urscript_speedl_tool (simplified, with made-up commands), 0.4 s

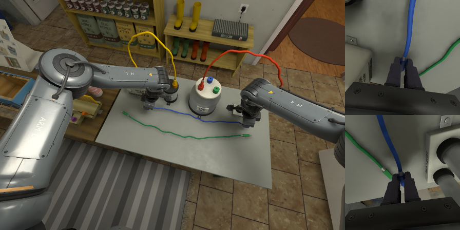R 391 672 262, 33 94 -6, 28 -3 96, 14. L -144 685 374, -32 94 8, -13 4 -99, 14. Base. Camera 735, 0 91 42, 100 0 0

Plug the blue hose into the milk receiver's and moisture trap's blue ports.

right: speedl(in_tool([0.015, 0.028, -0.159, -0.24, 0.65, 0.52]), a=5)
right: rq_move(255)
left: speedl(in_tool([-0.031, -0.016, -0.115, 0.21, 0.63, -0.51]), a=5)
left: rq_move(255)
set_base([0.000, 0.000, 0.000])
